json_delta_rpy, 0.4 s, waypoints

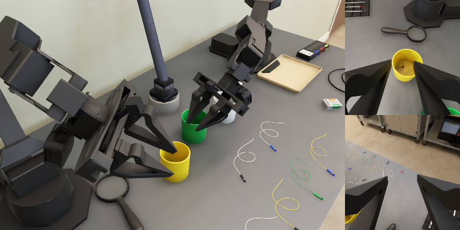R 365 -389 1109, 62 46 -63, 57 -82 -4, 40. L 241 -150 954, -17 -71 -69, -98 21 2, 30. Camera 562 -603 1422, -51 59 -63, 75 66 1

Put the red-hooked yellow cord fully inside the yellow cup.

{"right": {"position": {"x": 0.3, "y": 0.0, "z": 0.1}}, "left": {"position": {"x": 36.3, "y": 46.3, "z": 47.0}, "rotation": {"roll": -3.3, "pitch": 0.6, "yaw": 4.8}, "grip": 0.51}}
